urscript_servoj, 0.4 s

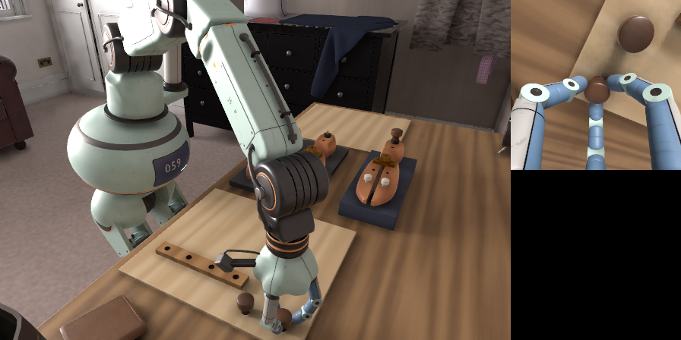R joints 28 58 64 4 52 -120, 543 -310 37, 0 0 -100, 2 100 0, 27, tips 0 -20 147, 19 11 147, -19 11 147. Torso joints 281. Base. Camera 701 -684 538, -42 76 -49, 88 48 0
servoj([0.4973, 1.0078, 1.1218, 0.0776, 0.9017, -2.0886])
rq_move(207)
set_thumb([0.000, -0.020, 0.147])
set_index([0.019, 0.011, 0.147])
set_middle([-0.019, 0.011, 0.147])
set_torso([0.281])
set_base([0.000, 0.000, 0.0000])

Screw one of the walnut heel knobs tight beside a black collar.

servoj([0.4924, 0.9599, 1.1597, 0.0758, 0.9112, -2.1605])
rq_move(236)
set_thumb([0.000, -0.015, 0.144])
set_index([0.011, 0.006, 0.143])
set_middle([-0.010, 0.006, 0.143])
